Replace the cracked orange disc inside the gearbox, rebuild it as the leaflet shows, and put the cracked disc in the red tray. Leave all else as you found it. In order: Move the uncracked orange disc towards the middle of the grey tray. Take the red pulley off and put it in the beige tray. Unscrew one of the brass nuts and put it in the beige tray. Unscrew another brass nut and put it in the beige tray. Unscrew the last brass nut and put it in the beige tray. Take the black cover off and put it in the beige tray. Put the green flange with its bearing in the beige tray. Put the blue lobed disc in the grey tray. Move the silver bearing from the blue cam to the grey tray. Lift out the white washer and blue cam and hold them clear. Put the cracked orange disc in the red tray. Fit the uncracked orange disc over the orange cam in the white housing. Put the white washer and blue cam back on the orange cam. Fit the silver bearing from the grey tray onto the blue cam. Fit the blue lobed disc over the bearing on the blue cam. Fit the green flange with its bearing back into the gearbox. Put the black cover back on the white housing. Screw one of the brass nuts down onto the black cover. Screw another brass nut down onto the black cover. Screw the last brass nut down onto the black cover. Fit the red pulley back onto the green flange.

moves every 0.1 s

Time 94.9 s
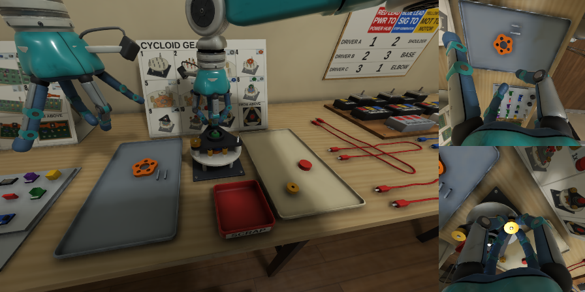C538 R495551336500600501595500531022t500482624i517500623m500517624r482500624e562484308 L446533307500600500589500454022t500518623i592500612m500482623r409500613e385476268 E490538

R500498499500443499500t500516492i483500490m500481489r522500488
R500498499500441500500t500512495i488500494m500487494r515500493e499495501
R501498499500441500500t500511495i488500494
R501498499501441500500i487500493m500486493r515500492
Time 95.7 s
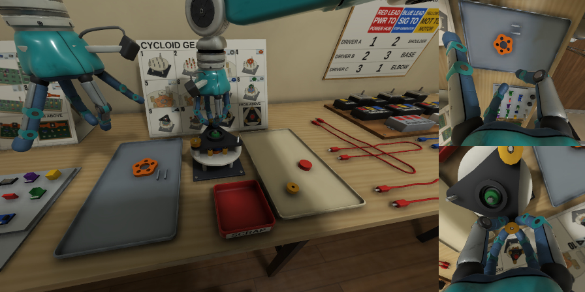C538 R495551336500600500451500587019t500484623i517500622m500516623r484500623e561482308 L446533307500600500589500454022t500518623i592500612m500482623r409500613e385476268 E490538

R501498499500441500500t500514493i483500491m500482490r519500490
R501498499501442500500t500513493i485500492m500484491r517500491
R501498499501441499500t500511495i487500494m500486493r515500493
R501498500501441499500t500510495i488500494r514500493e497496501
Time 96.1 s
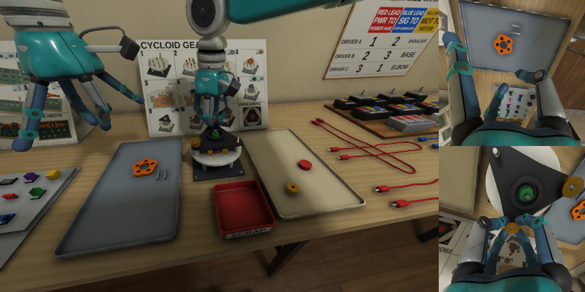C538 R495550336500600501401500517019t500484623i516500622m500517623r484500623e561482308 L446533307500600500589500454022t500518623i592500612m500482623r409500613e385476268 E490538

R500498500500441499500t500511495i486500493m500484492r516500492
R501498499500442500500t500510495i488500494m500486493r514500493
R501498499500442500500t500512494i486500493m500484492r516500492
R501498499501441500500t500510495i488500494m500486493r515500493e500496501
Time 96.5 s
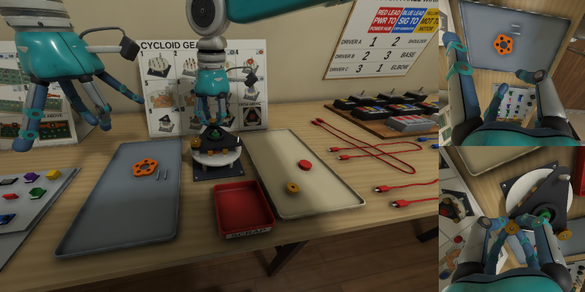C538 R495551336500600500425500434019t500484623i516500622m500517623r483500623e561481308 L446533307500600500589500454022t500518623i592500612m500482623r409500613e385476268 E490538

R501498499501441499500t500512494i486500493m500484492r517500492
R501498499501441499500t500513494i484500492m500482491r519500491
R500498499500441499500t500514493i483500491m500481490r521500489
R501498499500442500500e499498501
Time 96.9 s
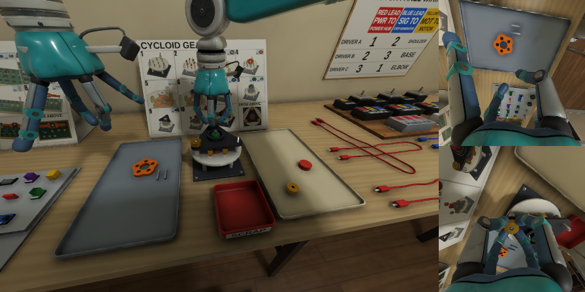C538 R495551336500600501504501400019t500484623i516500622m500516623r483500624e561480308 L446533307500600500589500454022t500518623i592500612m500482623r409500613e385476268 E490538

R501498499500441500500
R501498499501441500500
R501498499501445499500
R501498499500466499500
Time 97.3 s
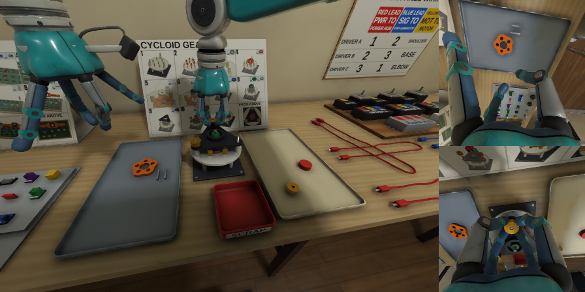C538 R495550336499600501572501431019t500484623i516500622m500516623r483500623e561480308 L446533307500600500589500454022t500518623i592500612m500482623r409500613e385476268 E490538

R500498499500488500500
R501498499500498500500
Rt500513494i486500493m499484492r518500491
Rt500511494i488500494m499486493r516500492
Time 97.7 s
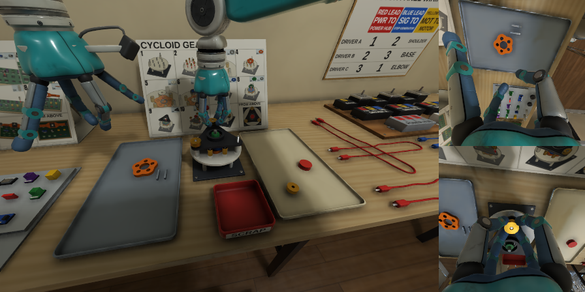C538 R495550336500600500585500447019t500484623i516500622m500516623r484500623e561480308 L446533307500600500589500454022t500518623i592500612m500482623r409500613e385476268 E490538

Rt500509496i490500496m499489495r513500494
R501498499500502500500t500503498i496500498m500496498r505500498
R500498499500507500500t500499500i501500500m500501500r499500500
R500499500500525500500t500498500i502500500m500502500r498500500e498497500
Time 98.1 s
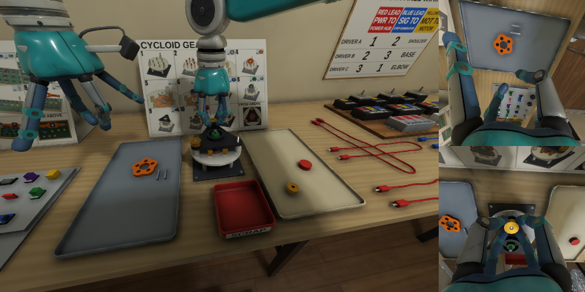C538 R495550336500600500579500439022t500482624i518500623m500517623r482500624e561480308 L446533307500600500589500454022t500518623i592500612m500482623r409500613e385476268 E490538

R500499499500545500500t500497500i503500500m500503500r497500500
R500498499500555500500i503500500m500503500
R500499499500558501500i501500500
R500499499500559501500t500499500i501500500r498500500e502500500
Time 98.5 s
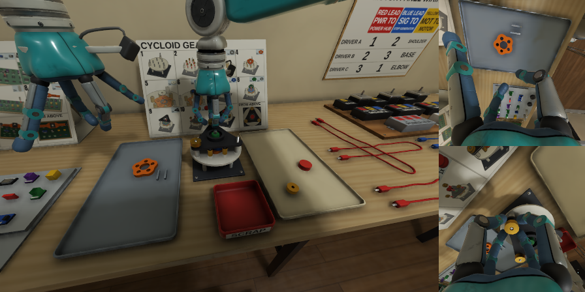C538 R495550336500600500521500402028t500479624i520500623m500520623r480500624e561480308 L446533307500600500589500454022t500518623i592500612m500482623r409500613e385476268 E490538

R500498499500559500500r499500499
R500498499500559500500i501500500
R500499499500559500500
R501498500500558501500e501501500
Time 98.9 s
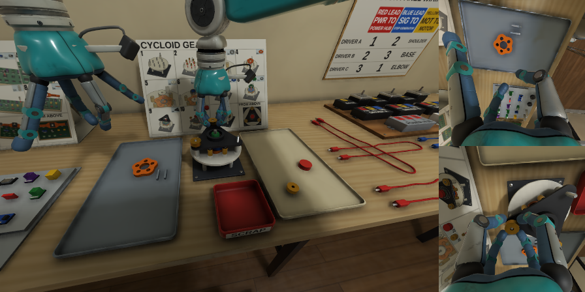C538 R495550336500600501437501423029t500479624i521500623m500521623r479500623e561481308 L446533307500600500589500454022t500518623i592500612m500482623r409500613e385476268 E490538

R500498499500559501500
R500498499500559500500
R500499499499559500500e500501499
R500499499500558501500
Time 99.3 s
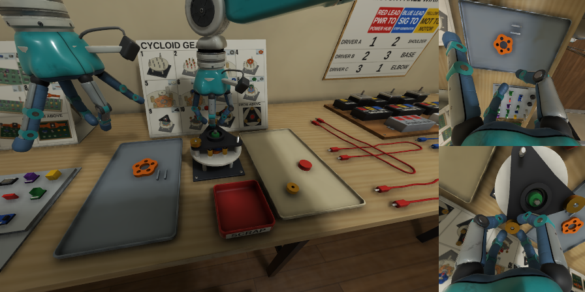C538 R495550336500600500401500511029t500479624i521500623m500521623r479500623e561481308 L446533307500600500589500454022t500518623i592500612m500482623r409500613e385476268 E490538

R500499499500559501500
R501499499500559501500e499501501
R500498499500559500500
R500498499500559500500
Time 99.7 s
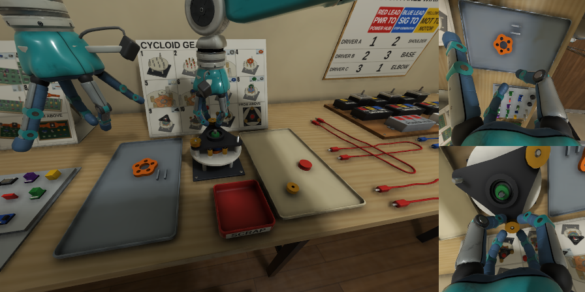C538 R495550336500600501437499578029t500479624i521500623m500521623r479500623e561481308 L446533307500600500589500454022t500518623i592500612m500482623r409500613e385476268 E490538

R500499499500559501500
R500499499500559501500
R500498499500559501500e500500500
R500498499500559501500
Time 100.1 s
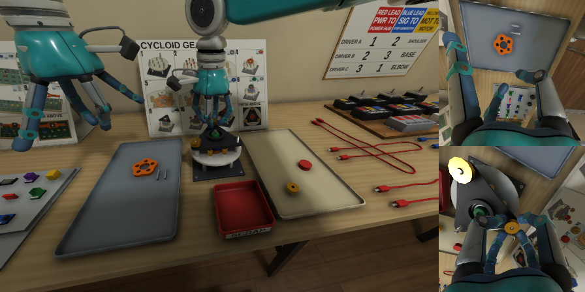C538 R495550336500600501521499598029t500479624i521500623m500521623r479500623e561483308 L446533307500600500589500454022t500518623i592500612m500482623r409500613e385476268 E490538

R500498499500558501500
R500499499500559501500
R500499499499559500500e500502499
R500498499499559501500
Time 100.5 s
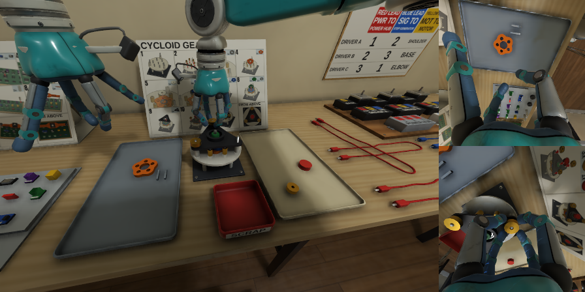C538 R495550336500600500594500535029t500479624i521500623m500521623r479500623e561484308 L446533307500600500589500454022t500518623i592500612m500482623r409500613e385476268 E490538

R500498500500555501500
R501499499500534500500
R500498499500512500500
hold
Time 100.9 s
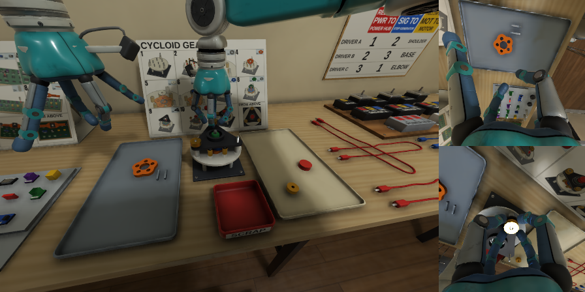C538 R495550336500600500600500494029t500479624i521500623m500521623r479500623e562485307 L446533307500600500589500454022t500518623i592500612m500482623r409500613e385476268 E490538

hold
R501499499500498500500t500506499i497500500m500496500r504500500
R501499499500493499500i496500500m500495500
R500499499501476499500t500506499m500495500r505500500
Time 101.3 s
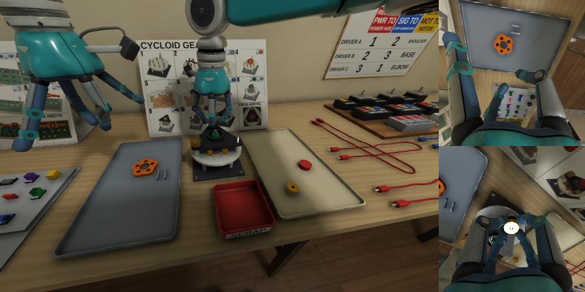C538 R495550336500600500600500503023t500482624i518500623m500518623r481500623e562485307 L446533307500600500589500454022t500518623i592500612m500482623r409500613e385476268 E490538

R500498499501459500500t500500499i496500500m500495500r505500500e500495501
R501498499500450500500t500499500i496500501m500499500r499500500
R501499500500446499500t500504498i496500498m500494497r505500498
R500499499500445499500t500511496i489500494m500488494r512500494
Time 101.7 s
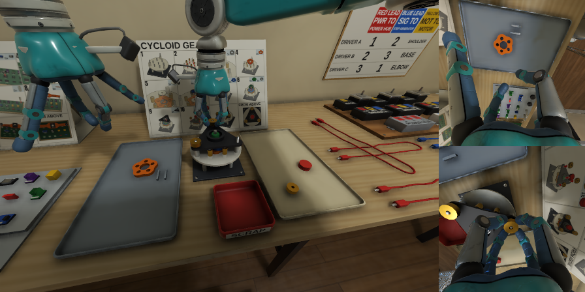C538 R495550337500600500577500564022t500481624i517500624m500517624r482500624e561484308 L446533307500600500589500454022t500518623i592500612m500482623r409500613e385476268 E490538

R500499498500445500500t500513495i487500493m500486493r515500493e500496501
R500498499500445500500
R501498499501446500500
R501498499501445500500
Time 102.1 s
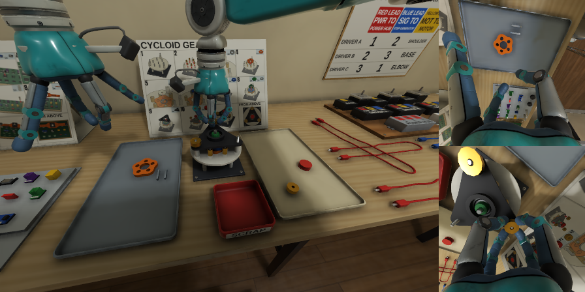C538 R495550336499600501496499600020t500483623i517500623m500516623r483500623e562483308 L446533307500600500589500454022t500518623i592500612m500482623r409500613e385476268 E490538

R501498499500445499500r513499494e500496500
R501498499500445499500t500512494i485499492m500484492r515499492
R501498499500445499500t500513493i483499491m500483491r516499491
R501498499500445500500t500514493i482499490m500482490r517499491
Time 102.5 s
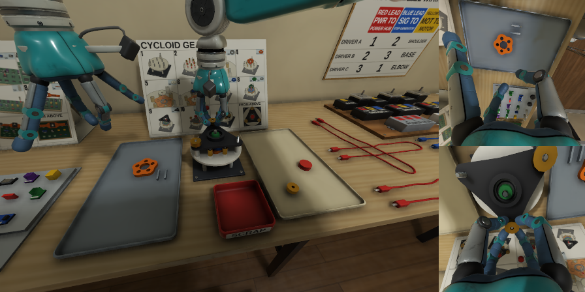C538 R495550336500600500430500571019t500483623i517500623m500516623r484500623e561482308 L446533307500600500589500454022t500518623i592500612m500482623r409500613e385476268 E490538

R501498499501446500500t500514492i481499489m500481489r518499490e500496501
R501498499501446499500i482499489r518499490
R501498499501445499500i482499490r518499490
R501498500500445499500
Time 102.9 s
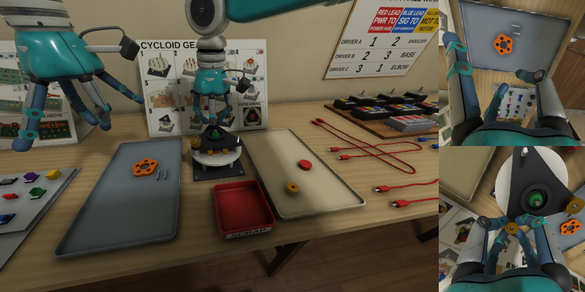C538 R495550336500600501401500487019t500484623i516500622m500516623r484500623e561481308 L446533307500600500589500454022t500518623i592500612m500482623r409500613e385476268 E490538

R501498500500445500500e498497501
R501498499500445500500
R501498500501446500500
R501498500501446500500
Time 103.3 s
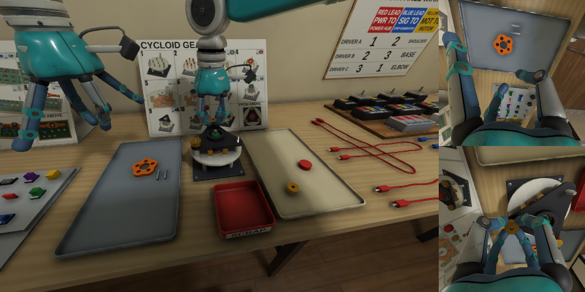C538 R495550336500600500443500418019t500484623i516500622m500516623r484500623e561480308 L446533307500600500589500454022t500518623i592500612m500482623r409500613e385476268 E490538

R501498500501445499500
R501498500501446499500e500496500
R501498500500445500500
R501498500500445500500t500514493i483499491m500481490r518499490
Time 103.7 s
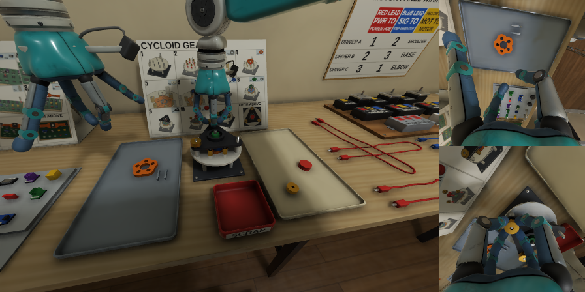C538 R495550336500600500521500402019t500484623i516500622m500516623r483500623e561480308 L446533307500600500589500454022t500518623i592500612m500482623r409500613e385476268 E490538

R501498500501445499500i483499491r518499490
R501498499501445499500i483499491r519499490e500497500
R500498499500449500500i483499491r519499490
R500498500500469500500i483498491r518498490
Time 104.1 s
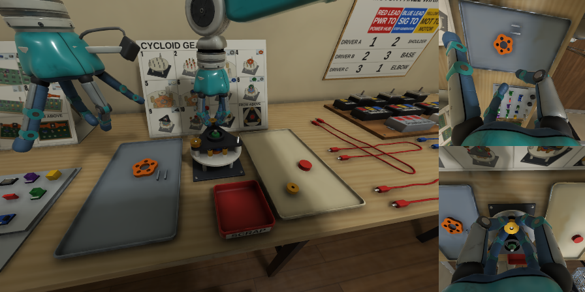C538 R495550336500600500583500444019t500483623i516500622m500516623r483500623e561480308 L446533307500600500589500454022t500518623i592500612m500482623r409500613e385476268 E490538

R501498499500489500500i483498491r518498490
Ri483498491r518498490
Ri483498491r518498490
Rt500511495i487499493m500486493r514499493
R500498499501502500500t500504498i495500498m500495498r505500498
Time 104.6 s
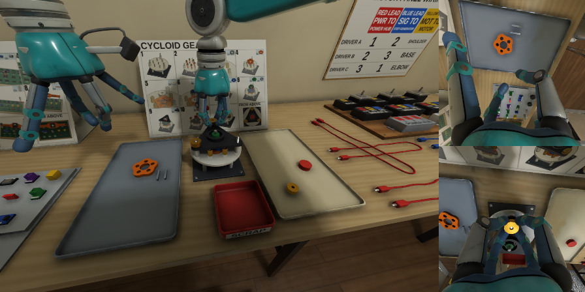C538 R495550336500600500585500447019t500483623i516500622m500516623r483500623e561480308 L446533307500600500589500454022t500518623i592500612m500482623r409500613e385476268 E490538

R500498499501506500500t500499500i501500500m500501500r499500500
R500498500500523500500t500498500i502500500m500502500r498500500
R500498500500542500500t500497500i503500500m500503500r497500500e499499500
R500499499500551501500
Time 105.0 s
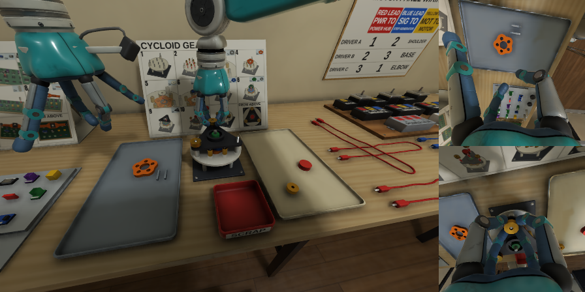C538 R495550336500600500569500428024t500481623i518500623m500518623r481500623e561480308 L446533307500600500589500454022t500518623i592500612m500482623r409500613e385476268 E490538

R500499499500553501500i501500500
R501499499499555500500m500501500
R500498499500555500500i501500500m500501500e498499500
R499498499500555501500m500501500
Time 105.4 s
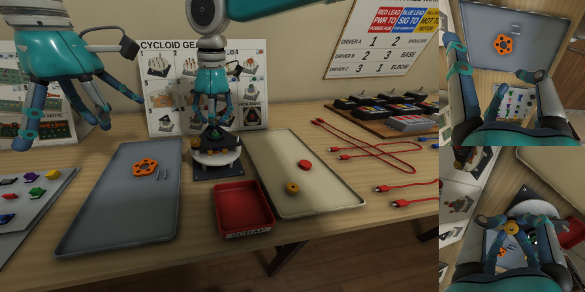C538 R495550336500600500485500401027t500479623i520500623m500520623r479500623e561480308 L446533307500600500589500454022t500518623i592500612m500482623r409500613e385476268 E490538

R500498499500555501500m500501500
R501499499500554500500
R500498499500555500500r499500500e499499500
R500499499500555501500
